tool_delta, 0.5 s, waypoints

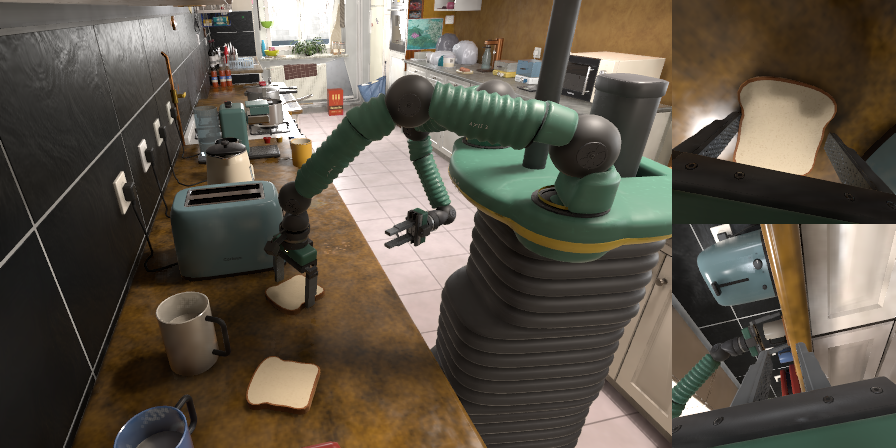R 152 638 1118, -79 0 -61, 0 100 0, 33. L -118 624 849, -8 99 10, -68 -13 72, 110. Base. Camera 646, -1 46 89, 100 2 0

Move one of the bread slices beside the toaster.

R500500500 L501502506510501500500 B500500500
